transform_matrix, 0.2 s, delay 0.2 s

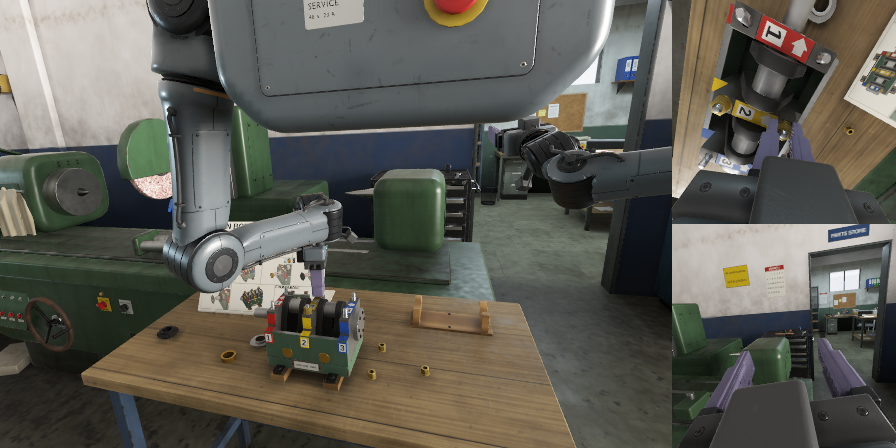R 535 -207 1333, 97 16 19, 14 -98 10, 80. L 351 238 973, -1 1 -100, 97 23 -1, 16. Base. Camera -401 -48 1370, 92 28 -28, 28 -96 -5
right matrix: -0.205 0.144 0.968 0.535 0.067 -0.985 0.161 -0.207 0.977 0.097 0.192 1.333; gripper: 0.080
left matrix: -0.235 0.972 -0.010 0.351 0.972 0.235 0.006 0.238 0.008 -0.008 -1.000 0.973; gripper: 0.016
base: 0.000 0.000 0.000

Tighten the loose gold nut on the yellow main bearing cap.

right matrix: -0.205 0.144 0.968 0.535 0.066 -0.985 0.161 -0.207 0.976 0.097 0.192 1.333
left matrix: 0.575 0.818 -0.005 0.351 0.818 -0.575 0.010 0.238 0.005 -0.010 -1.000 0.973; gripper: 0.000
